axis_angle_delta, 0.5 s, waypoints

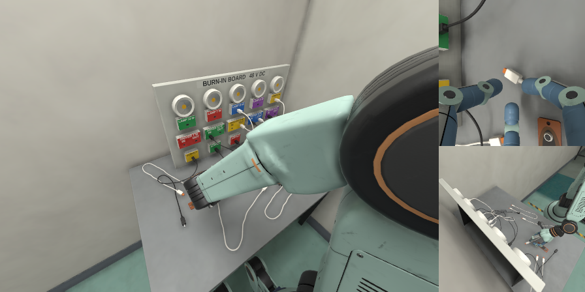R 415 -13 850, 54 -41 -74, -57 46 -68, 26, tips 0 -21 146, 19 11 146, -18 10 147. Base. Head -31 39. Camera 75 165 1344, 66 -41 -63, -52 -85 0

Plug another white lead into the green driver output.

position: 2.4 -2.2 -2.0; rotation: -0.05 0.34 0.94 2.4; gripper: 2.6; thumb: 0.0 0.0 0.0; index: 0.0 0.0 0.0; middle: 0.0 0.0 0.0
base: 0.0 0.0 0.0
head: 0.1 0.0
